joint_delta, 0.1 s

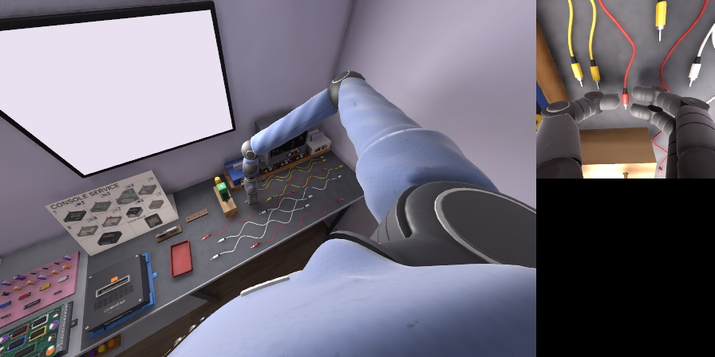R joints 82 39 -123 101 -48 -11 -24, 668 -216 25, 1 10 -99, -99 12 0, 16, tips 0 -20 158, 15 18 160, -15 18 160. Torso joints 938. Base. Head -29 52. Camera 124 -43 927, 54 -29 -79, -48 -88 0

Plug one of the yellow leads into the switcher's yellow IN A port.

R500499498499502503485500t500500500i500500500m500501500 B500500500
